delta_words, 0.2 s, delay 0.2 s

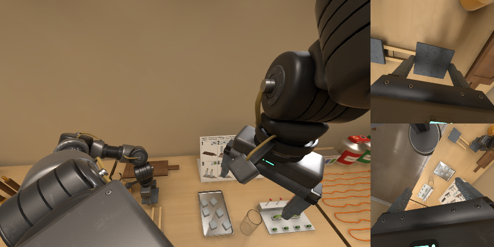R 133 269 144, 0 100 0, -75 0 66, 110. L -191 769 383, 0 100 -1, -8 1 100, 84. Base. Head 41 37. Camera 856, 0 60 80, 100 0 0

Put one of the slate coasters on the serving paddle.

R near 1 L left 48 up 9 away 85 tipaway 1 close 10 B500500500
